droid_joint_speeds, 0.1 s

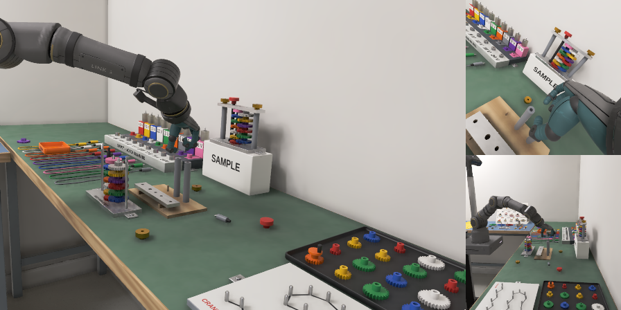R joints 24 46 -9 59 48 59 -54, 616 -168 124, -2 26 -97, 98 17 3, 16, tips 14 19 91, 14 60 91, 5 37 62. Torso joints 521. Base. Camera 124 -975 333, 61 76 -22, 78 -62 7

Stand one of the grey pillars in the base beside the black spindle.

[-0.07, 0.02, 0.03, 0.10, 0.02, -0.15, -0.02, 0.80, 0.000, 0.000, 0.000, 0.000, 0.000, 0.000, 0.000, 0.000, 0.000, 0.000, 0.000, 0.000, 0.00]
